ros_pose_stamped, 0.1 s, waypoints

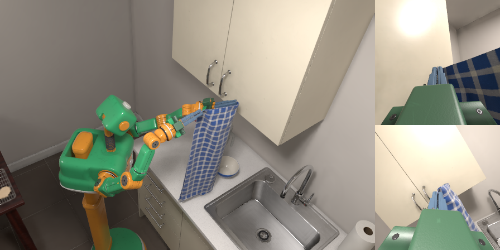R 452 -5 669, 71 69 17, 61 -47 -64, 3. L 593 115 650, 88 -10 46, -11 -99 0, 2. Camera 493 -1044 1597, -6 72 -69, 99 14 7
right_pose: {position: {x: 0.4523, y: -0.0052, z: 0.6694}, orientation: {x: -0.644, y: -0.020, z: -0.566, w: 0.515}}
right_gripper: {position: 0.0025}
left_pose: {position: {x: 0.5934, y: 0.1154, z: 0.6497}, orientation: {x: 0.518, y: -0.029, z: 0.854, w: 0.047}}
left_gripper: {position: 0.0023}

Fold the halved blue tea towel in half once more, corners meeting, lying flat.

right_pose: {position: {x: 0.4517, y: -0.0053, z: 0.6696}, orientation: {x: -0.644, y: -0.020, z: -0.566, w: 0.515}}
right_gripper: {position: 0.0000}
left_pose: {position: {x: 0.5925, y: 0.1175, z: 0.6498}, orientation: {x: 0.518, y: -0.030, z: 0.854, w: 0.047}}
left_gripper: {position: 0.0000}
